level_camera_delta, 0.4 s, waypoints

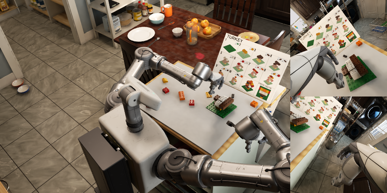R 373 1135 866, 0 100 0, 80 0 60, 74, tips 11 6 134, 25 96 135, 7 96 135, -11 43 71. L 272 1153 1269, 1 100 1, -75 1 -66, 19, tips 16 -26 122, 17 -75 123, 7 -47 77, -11 -44 69. Base. Camera 1291, -8 67 74, 99 11 0

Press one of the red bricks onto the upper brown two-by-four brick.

R500500500500500500501t500500500i500500500m500499500r500500500 L494503503500500501499t500499500i500500500m500500503r500501502 B500500500
